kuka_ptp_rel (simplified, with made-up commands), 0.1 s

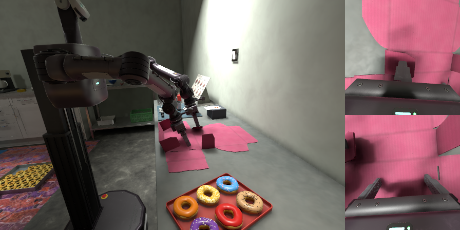R joints 88 14 -116 84 -54 -20 -24, 557 -33 18, 38 2 -93, 5 -100 0, 110. L joints 88 23 -113 67 -47 5 -38, 642 94 46, 26 -24 -93, 2 -97 25, 0. Torso joints 733. Base. Camera 470 -850 431, 2 95 -31, 100 -4 -6

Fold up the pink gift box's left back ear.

R: GRIP(110.0)
L: PTP_REL {A1 -1.01, A2 -1.08, A3 -0.13, A4 -1.25, A5 0.62, A6 -0.23, A7 -0.06}
